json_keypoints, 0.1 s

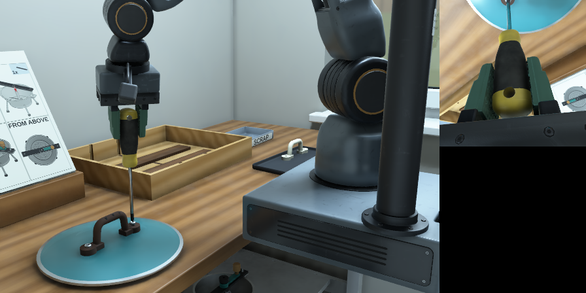R 362 272 206, 17 -8 -98, 54 84 3, 32. Base. Camera -207 797 368, 56 -79 -25, -81 -58 -1
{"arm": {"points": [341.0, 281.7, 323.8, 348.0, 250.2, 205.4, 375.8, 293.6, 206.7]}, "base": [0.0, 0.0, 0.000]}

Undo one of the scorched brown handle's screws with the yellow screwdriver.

{"arm": {"points": [344.0, 285.7, 326.0, 346.1, 256.8, 207.7, 377.1, 284.7, 208.8]}}
